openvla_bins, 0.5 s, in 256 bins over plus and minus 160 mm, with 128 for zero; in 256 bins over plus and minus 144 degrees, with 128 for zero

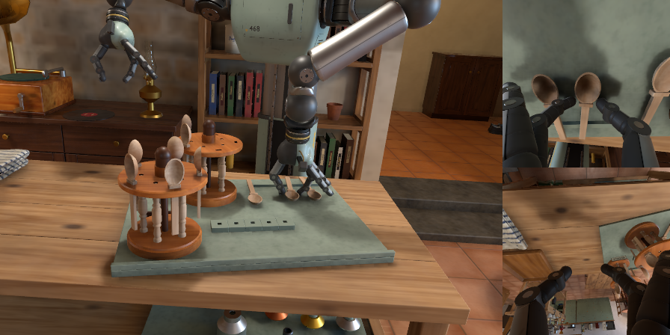R -372 -248 1082, -2 100 -9, 100 3 2, 44, tips 0 -32 144, 23 103 129, 0 30 147, -23 103 129. L 106 57 1052, -5 87 49, -100 -3 -4, 30, tips 0 24 145, 23 -99 133, 0 -23 147, -23 -100 131. Base. Camera 451, 6 -93 -35

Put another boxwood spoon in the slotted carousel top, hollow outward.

128 128 128 128 128 128 89 128 128 128 128 128 128 128 128 128 128 128 128 128 128 128 128 128 128 43 128 124 128 128 128 128 128 132 128 128 128 128 128 128 128
